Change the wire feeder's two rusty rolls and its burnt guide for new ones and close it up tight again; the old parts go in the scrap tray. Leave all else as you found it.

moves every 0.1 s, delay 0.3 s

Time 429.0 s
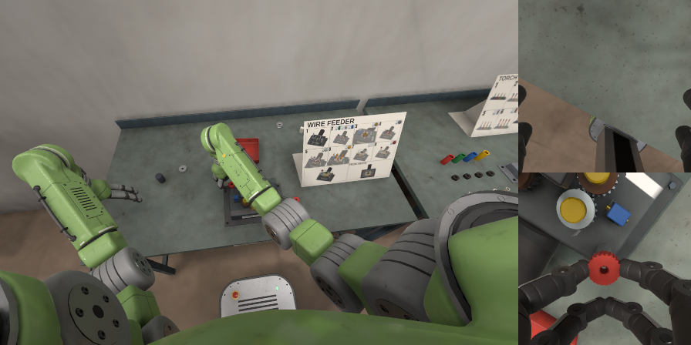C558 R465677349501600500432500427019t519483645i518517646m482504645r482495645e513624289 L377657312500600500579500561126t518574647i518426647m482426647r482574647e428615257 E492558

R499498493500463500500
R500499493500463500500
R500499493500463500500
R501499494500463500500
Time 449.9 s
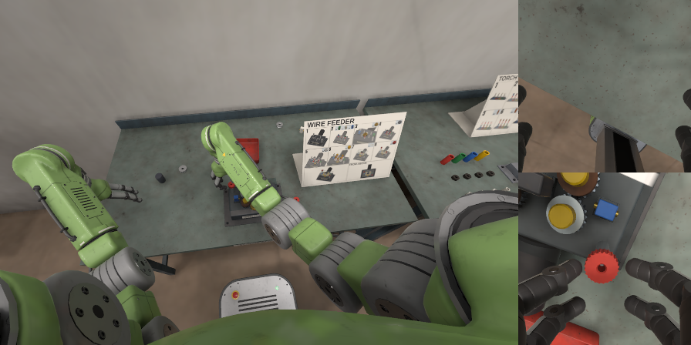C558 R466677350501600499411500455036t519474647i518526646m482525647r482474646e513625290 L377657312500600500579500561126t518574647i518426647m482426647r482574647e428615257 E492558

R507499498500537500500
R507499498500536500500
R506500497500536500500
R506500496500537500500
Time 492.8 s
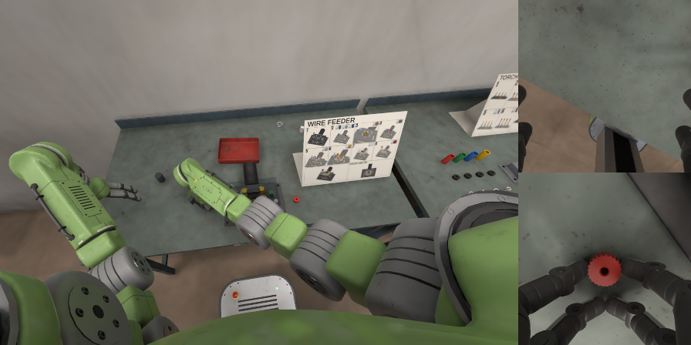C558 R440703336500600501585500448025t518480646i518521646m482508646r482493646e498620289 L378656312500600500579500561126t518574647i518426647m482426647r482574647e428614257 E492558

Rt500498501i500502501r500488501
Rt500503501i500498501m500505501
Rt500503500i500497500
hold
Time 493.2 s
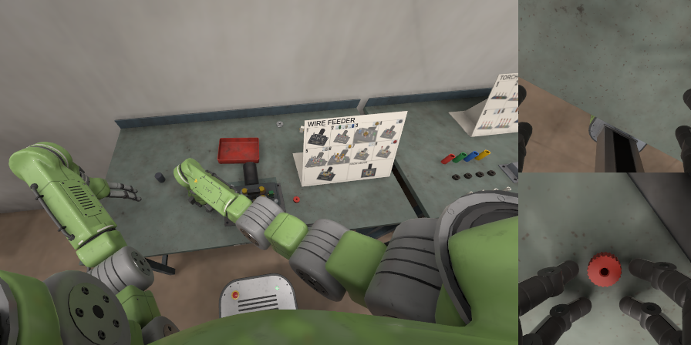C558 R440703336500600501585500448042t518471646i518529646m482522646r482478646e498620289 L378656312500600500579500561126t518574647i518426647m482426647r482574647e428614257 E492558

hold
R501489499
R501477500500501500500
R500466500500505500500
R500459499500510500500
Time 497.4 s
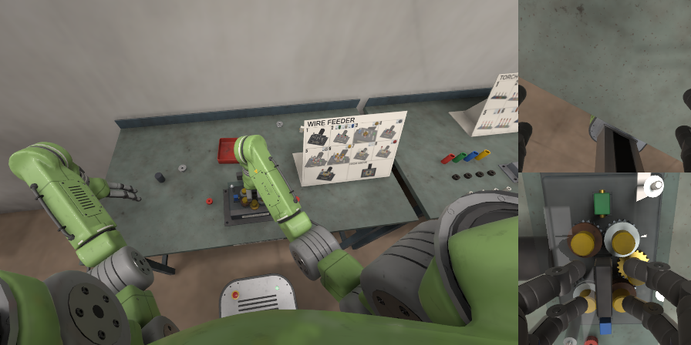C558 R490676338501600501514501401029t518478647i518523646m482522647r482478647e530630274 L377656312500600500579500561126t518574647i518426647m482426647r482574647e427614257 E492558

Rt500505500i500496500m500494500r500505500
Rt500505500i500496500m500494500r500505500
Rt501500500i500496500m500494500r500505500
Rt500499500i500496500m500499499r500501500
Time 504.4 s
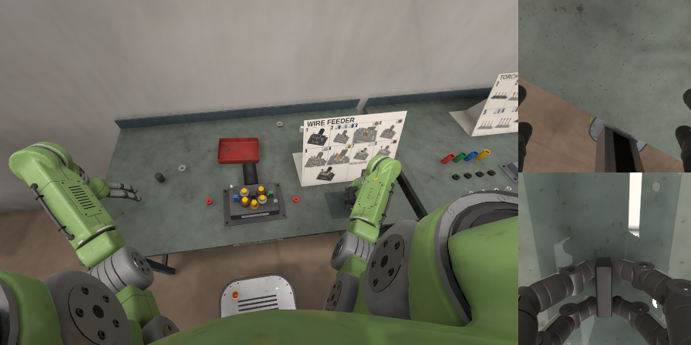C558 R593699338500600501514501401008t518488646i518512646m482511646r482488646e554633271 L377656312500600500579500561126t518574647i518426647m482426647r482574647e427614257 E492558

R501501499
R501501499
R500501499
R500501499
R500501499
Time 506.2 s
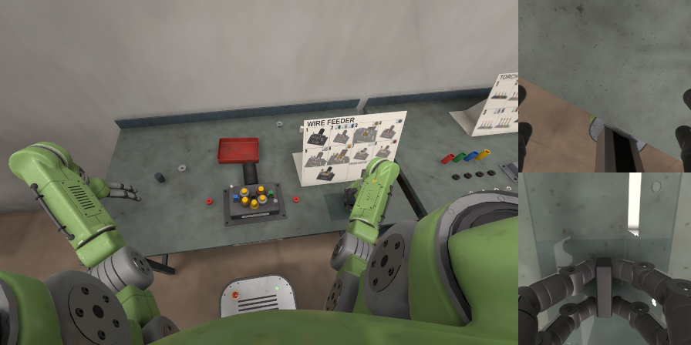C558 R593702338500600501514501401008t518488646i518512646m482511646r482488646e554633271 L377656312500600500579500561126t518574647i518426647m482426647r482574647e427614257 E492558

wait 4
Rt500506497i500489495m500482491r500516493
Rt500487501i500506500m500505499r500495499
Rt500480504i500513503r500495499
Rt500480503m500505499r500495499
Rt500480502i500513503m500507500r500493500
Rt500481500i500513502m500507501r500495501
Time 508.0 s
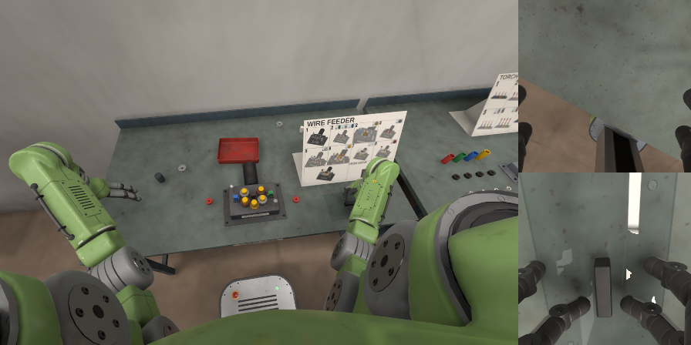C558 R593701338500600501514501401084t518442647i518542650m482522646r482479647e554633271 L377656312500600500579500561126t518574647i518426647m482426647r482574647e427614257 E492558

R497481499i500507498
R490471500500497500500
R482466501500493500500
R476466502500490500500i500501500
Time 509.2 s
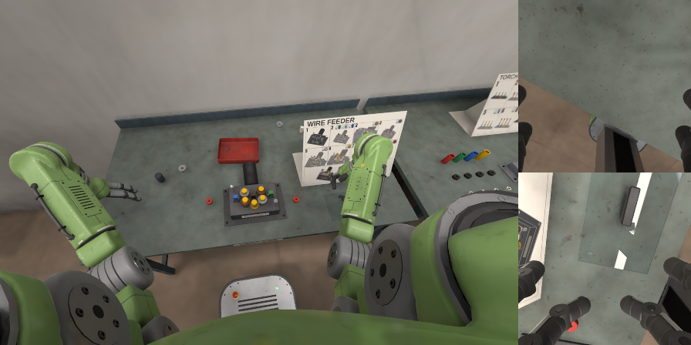C558 R572675340500600501541501409100t518442647i518558647m482521646r482479647e549626268 L377656312500600500579500561126t518574647i518426647m482426647r482574647e427614257 E492558

R458492505500482501500
R458492504500482501500
R457493503500481501500
R458495502500481501500
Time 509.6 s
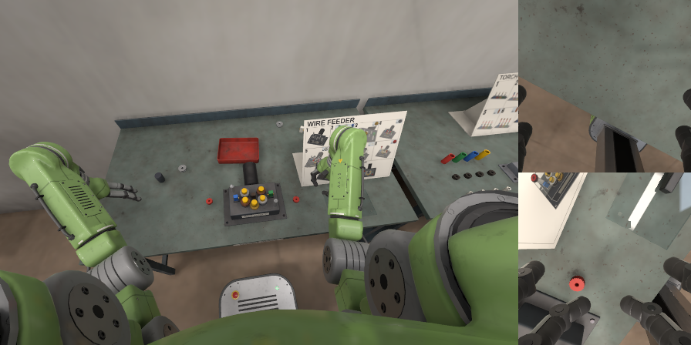C558 R554671343501600501564500423100t518442647i518558647m482521646r482479647e545624267 L377656312500600500579500561126t518574647i518426647m482426647r482574647e427614257 E492558

R459496502500482501500
R460498500500482501500
R461500498500482501500
R462500497500482501500
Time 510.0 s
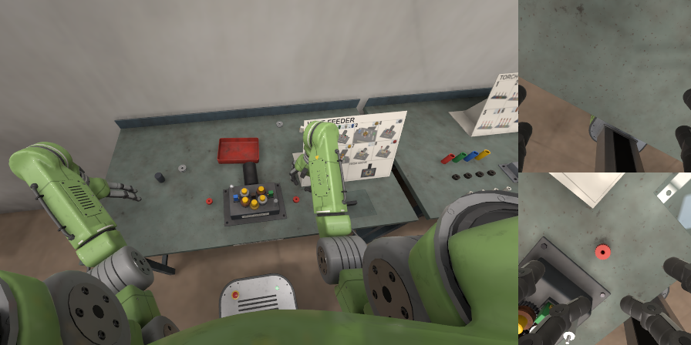C558 R535668344501600501583500444100t518442647i518558647m482521646r482479647e542622269 L377656312500600500579500561126t518574647i518426647m482426647r482574647e427614257 E492558

R463500498500482501500
R464500498501482501500
R464501497500482501500
R464500496500482501500
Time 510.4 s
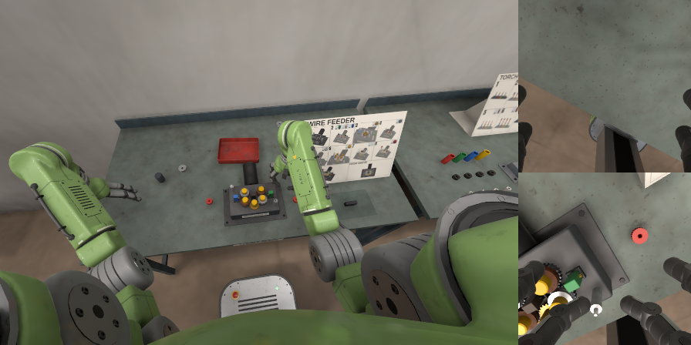C558 R518668344500600500595500468100t518442647i518558647m482521646r482479647e538621271 L377656312500600500579500561126t518574647i518426647m482426647r482574647e427614257 E492558

R464501496500482501500
R468507497500484501500
R474513499500487501500
R484518500501493501500
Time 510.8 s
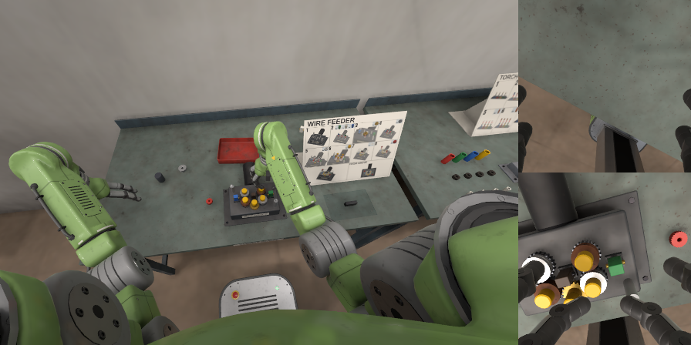C558 R501668343500600500600500495100t518442647i518558647m482521646r482479647e533620274 L377656312500600500579500561126t518574647i518426647m482426647r482574647e427614257 E492558

R494520500
R500513499
hold
hold
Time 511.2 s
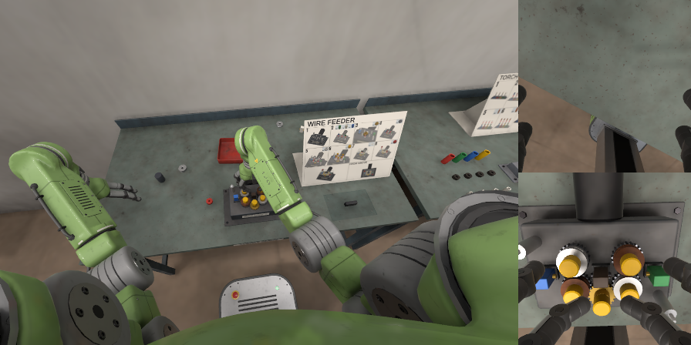C558 R490674343500600500599500514100t518442647i518558647m482521646r482479647e529621277 L377656312500600500579500561126t518574647i518426647m482426647r482574647e428614257 E492558

hold
hold
hold
hold
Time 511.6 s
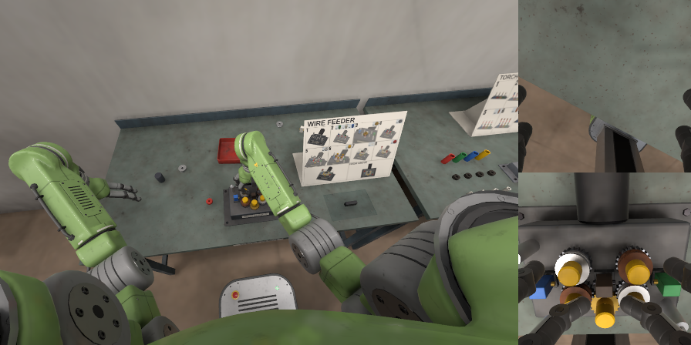C558 R489677343499600500599501514100t518442647i518558647m482521646r482479647e529623276 L377656312500600500579500561126t518574647i518426647m482426647r482574647e427614257 E492558

R502500499
hold
hold
R501499500
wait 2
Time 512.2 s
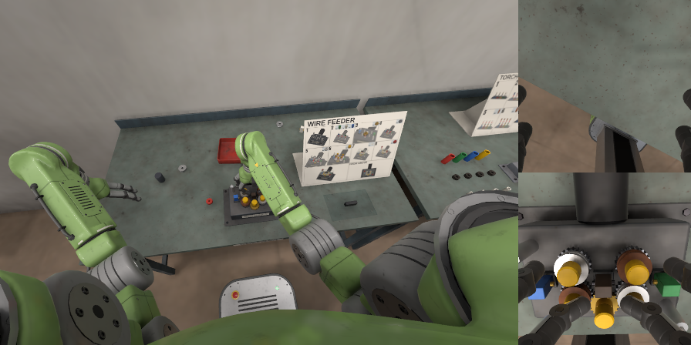C558 R489677343499600501599501514100t518442647i518558647m482521646r482479647e529623276 L377656312500600500579500561126t518574647i518426647m482426647r482574647e427614257 E492558

R501501499
R500503500
R499504500
R500504499
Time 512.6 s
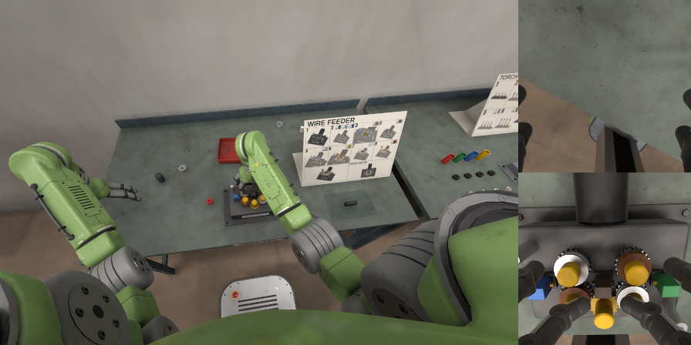C558 R489677343499600501599501514100t518442647i518558647m482521646r482479647e529623277 L377656312500600500579500561126t518574647i518426647m482426647r482574647e427614257 E492558

R501504499
R501504500
R501504500
R501504499
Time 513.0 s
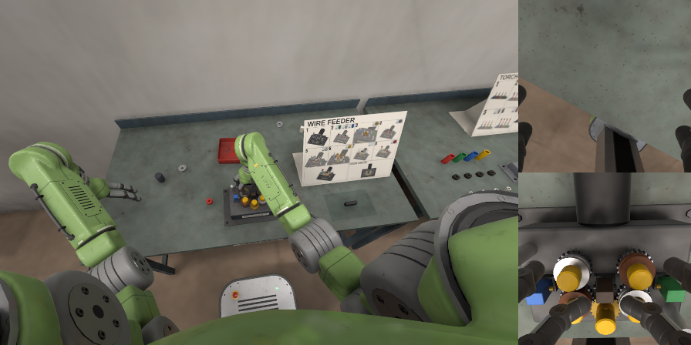C558 R489679343499600500599501514100t518442647i518558647m482521646r482479647e529624277 L377656312500600500579500561126t518574647i518426647m482426647r482574647e427614257 E492558

R501504498
R501504499
R501504499
hold
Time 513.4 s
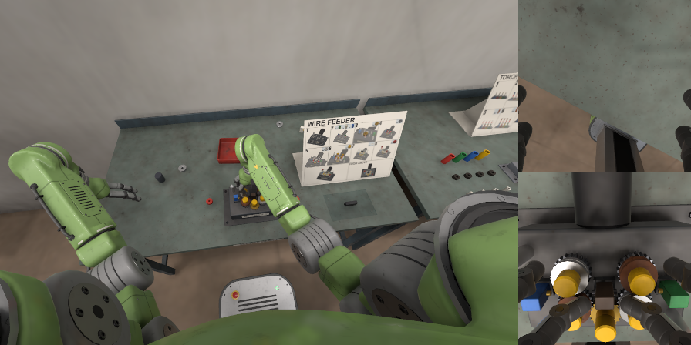C558 R489681343499600500599501514100t518442647i518558647m482521646r482479647e529625277 L377656312500600500579500561126t518574647i518426647m482426647r482574647e427614257 E492558

R501501499
hold
hold
Rm500495501r500506501
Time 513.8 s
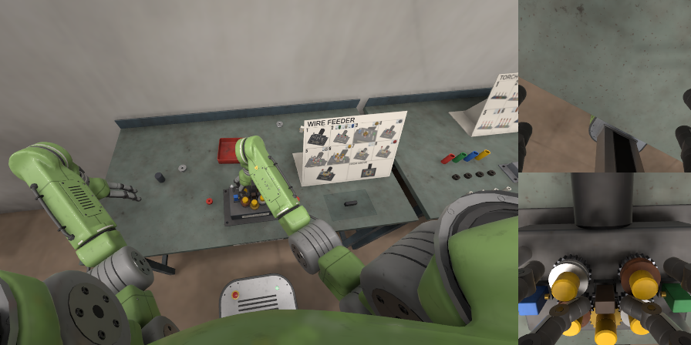C558 R489683343499600501599501514100t518442647i518558647m482521646r482479647e529625277 L377656312500600500579500561126t518574647i518426647m482426647r482574647e427614257 E492558

Rm500488496r500512496
Rm500488496r500512496
Rm500488495r500512495
Rm500488495r500512495
hold
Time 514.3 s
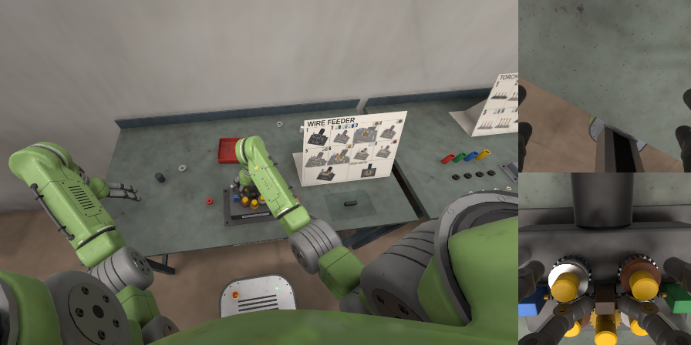C558 R489683343499600501599501514100t518442647i518558647m482517646r482484647e529625277 L377656312500600500579500561126t518574647i518426647m482426647r482574647e427614257 E492558

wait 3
R501498499
R501497500
R501497500
R501497500
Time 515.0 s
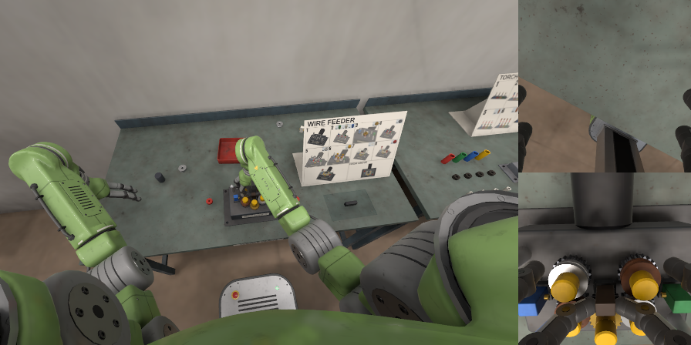C558 R489683343499600501599501514100t518442647i518558647m482515645r482486645e529625277 L377656312500600500579500561126t518574647i518426647m482426647r482574647e427614257 E492558

R501497499
R501497499
R501497499
R501497499
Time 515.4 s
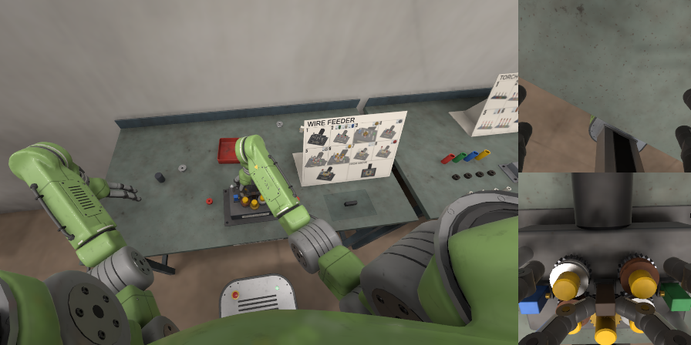C558 R489682343499600501599501514100t518442647i518558647m482515645r482486645e529625277 L377656312500600500579500561126t518574647i518426647m482426647r482574647e427614257 E492558

R501496499
R501495499
R501495499
R501496499
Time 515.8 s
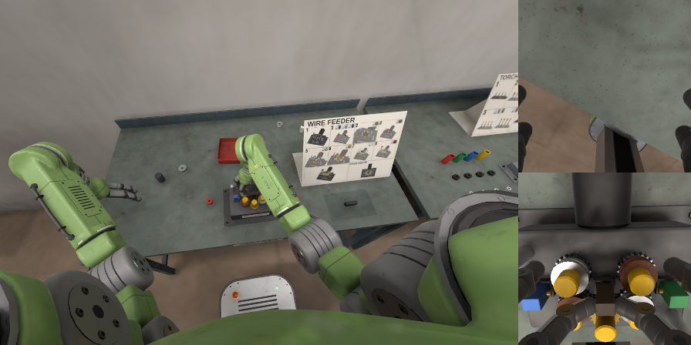C558 R489681343499600501599501514100t518442647i518558647m482515645r482486645e529625277 L377656312500600500579500561126t518574647i518426647m482426647r482574647e427614257 E492558

R501496499
R501495499
R501495499
hold
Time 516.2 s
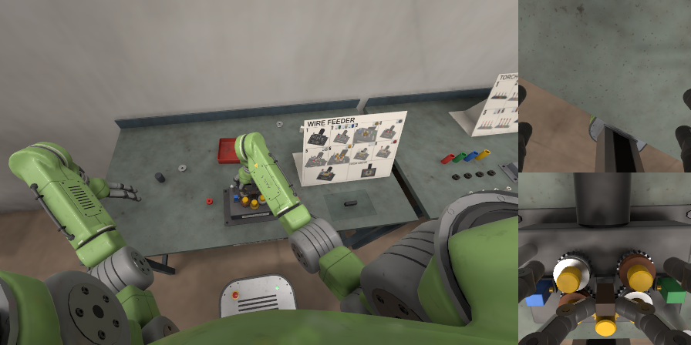C558 R489679343499600501599501514100t518442647i518558647m482515645r482486645e529624277 L377656312500600500579500561126t518574647i518426647m482426647r482574647e427614257 E492558

hold
hold
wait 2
R501490499
R501482501
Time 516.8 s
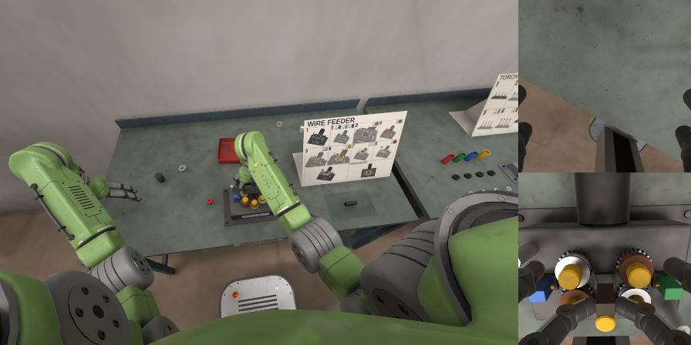C558 R489678343499600501599501514100t518442647i518558647m482515645r482486645e529623277 L377656312500600500579500561126t518574647i518426647m482426647r482574647e427614257 E492558

R499482510503499501500
R496487520505497501500
R494491529508496501500
R493494534510496502500
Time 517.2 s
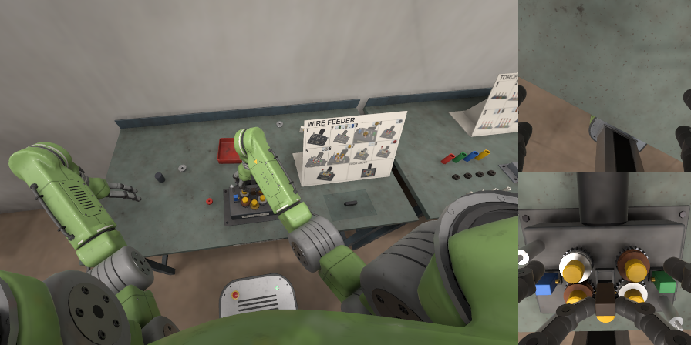C558 R489673344499600501599501514100t518442647i518558647m482515645r482486645e528622277 L377656312500600500579500561126t518574647i518426647m482426647r482574647e427614257 E492558

R494497537510496502500
R496499538510495502500
R497500538511495503500
R497501537511496503500
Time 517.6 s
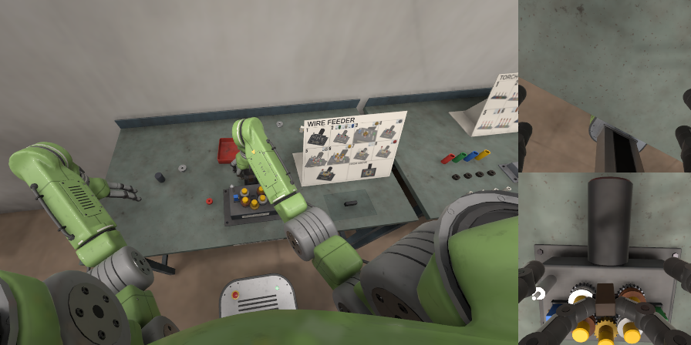C558 R486670358496599513598501520100t518442647i518558647m482515645r482486645e526621283 L377656312500600500579500561126t518574647i518426647m482426647r482574647e428614257 E492558

R496503537511496503500
R495505537511496503500
R494507537511497503500
R493508536511497504500
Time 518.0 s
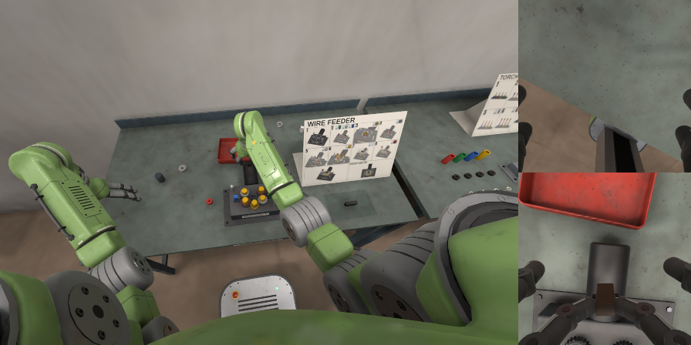C558 R483670375492596526596501526100t518442647i518558647m482515645r482486645e524620290 L377656312500600500579500561126t518574647i518426647m482426647r482574647e428614257 E492558

R493507536511496504500
R495508535510496503500
R496516528508497503500
R497526519506499503500
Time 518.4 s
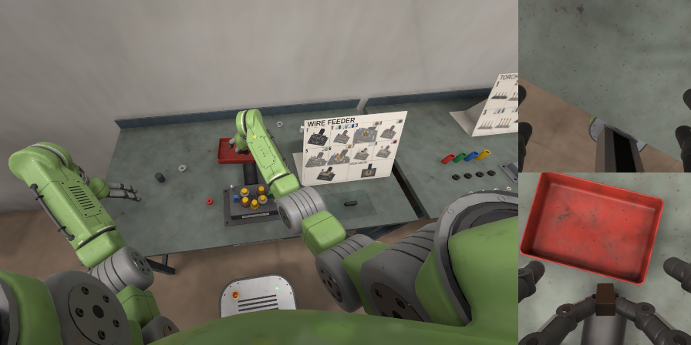C558 R480674391487591539595501532099t518442647i518558647m482515645r482486645e522620296 L377656312500600500579500561126t518574647i518426647m482426647r482574647e428614257 E492558

R499534512505499502500
R501536508504499501500
R501531504503500501500
R501521502
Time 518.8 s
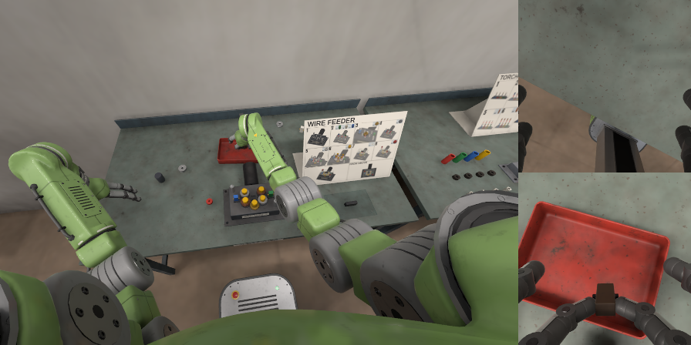C558 R477682403482587547594500535099t518442647i518558647m482515645r482486645e520619303 L377656312500600500579500561126t518574647i518426647m482426647r482574647e428614257 E492558

R502511500
R502503499
hold
hold
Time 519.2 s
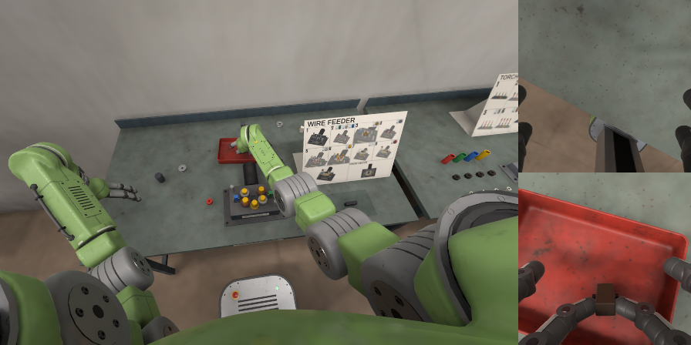C558 R477694406482585549594500535099t518442647i518558647m482515645r482486645e519619306 L377656312500600500579500561126t518574647i518426647m482426647r482574647e428614257 E492558

R501499499
hold
R500500499
hold
R501500499
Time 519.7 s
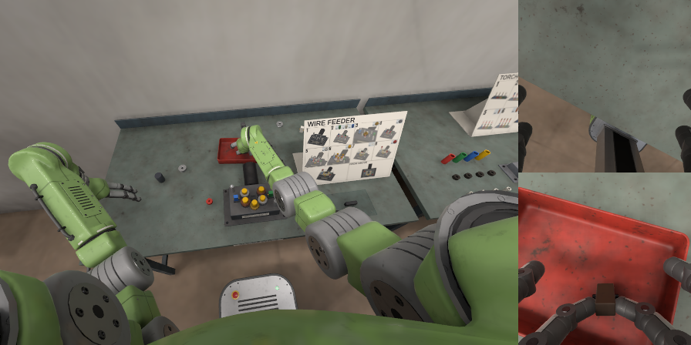C558 R478694406481585550594500535099t518442647i518558647m482515645r482486645e519619307 L377656312500600500579500561126t518574647i518426647m482426647r482574647e428614257 E492558

R501500499
hold
R501500498
hold
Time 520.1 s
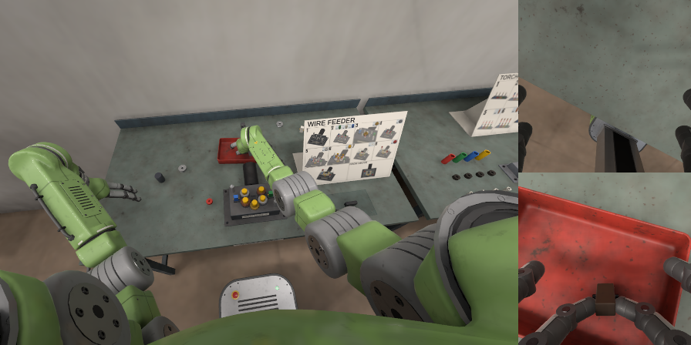C558 R477695406481585549594500535099t518442647i518558647m482515645r482486645e519618307 L377656312500600500579500561126t518574647i518426647m482426647r482574647e428614257 E492558

R501500498
hold
R501500499
R501501499
hold
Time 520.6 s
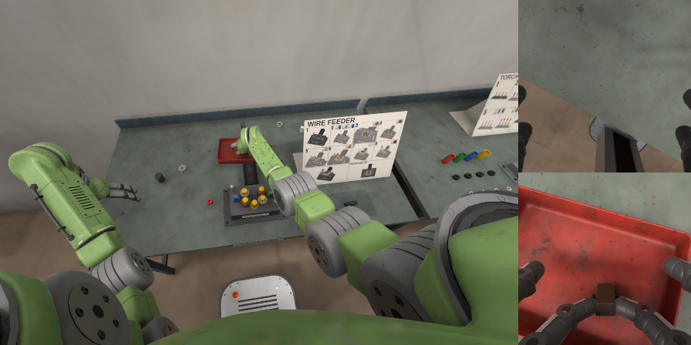C558 R477695406481585550594500535099t518442647i518558647m482515645r482486645e519619307 L377656312500600500579500561126t518574647i518426647m482426647r482574647e428614257 E492558

R501499498
hold
hold
hold
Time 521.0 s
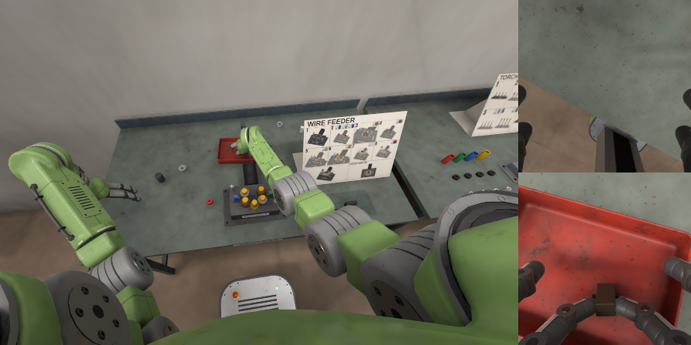C558 R477696406481585550594500535099t518442647i518558647m482515645r482486645e519618307 L377656312500600500579500561126t518574647i518426647m482426647r482574647e428614257 E492558

hold
hold
Rt500500502i500502501m500506499r500494499
Rm500505499r500495499
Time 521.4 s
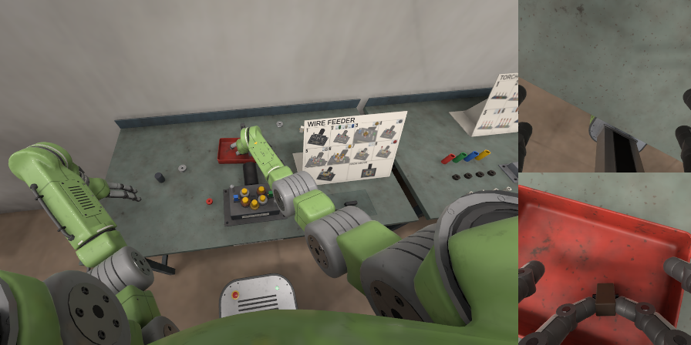C558 R477695405481585549594500535099t518442647i518558647m482515645r482486645e519618307 L377656312500600500579500561126t518574647i518426647m482426647r482574647e428614257 E492558

Rt500499502i500502501m500505499r500495499
Rt500496500i500503500m500508500r500492500
Rt500494500i500503501m500506502r500493502
Rt500494499i500504500r500496502
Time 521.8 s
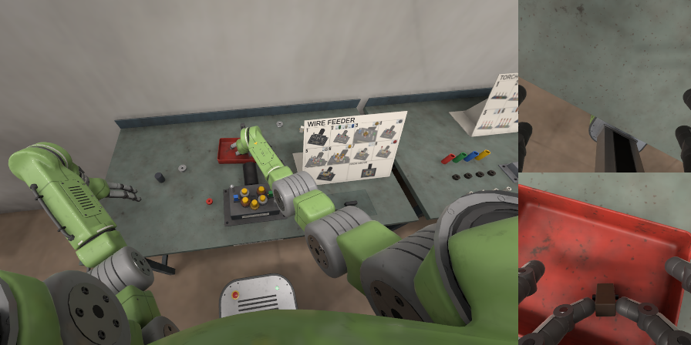C558 R477696405481585549594500535102t518442648i518559647m482518644r482483644e519619307 L377656312500600500579500561126t518574647i518426647m482426647r482574647e428614257 E492558

Rt500494500i500504500m500501502
Rt500494499i500505499r500500501
Rt500494499
Rt500493498i500504499
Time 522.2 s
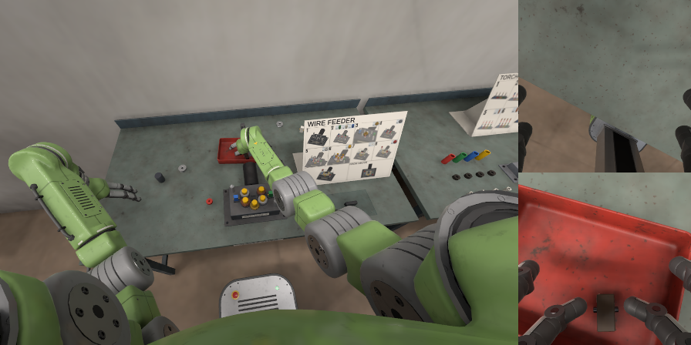C558 R477695405481585550594500535111t518436648i518563648m482525645r482475646e519619307 L377656312500600500579500561126t518574647i518426647m482426647r482574647e428614257 E492558

Rt500494499i500503500
Rt500495499i500503500
Ri500503500
hold
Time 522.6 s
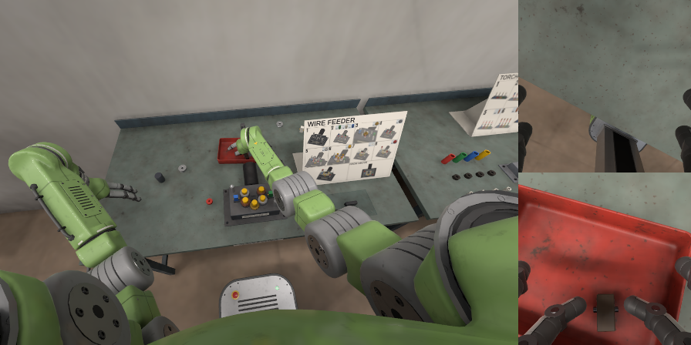C558 R477695405481585550594500535124t518428647i518568647m482525646r482475646e519619307 L377656312500600500579500561126t518574647i518426647m482426647r482574647e428614257 E492558

hold
R502498498
hold
hold
hold
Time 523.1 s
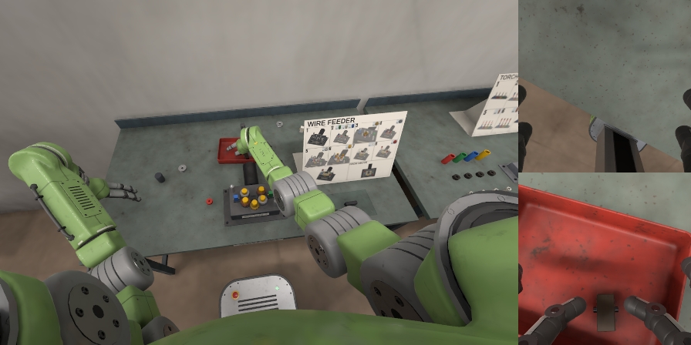C558 R477695405481585550594500535126t518423646i518572647m482525646r482475647e519619307 L377656312500600500579500561126t518574647i518426647m482426647r482574647e428614257 E492558

R501490497t500502500
R501480494
R502470490t500502500
R503463486
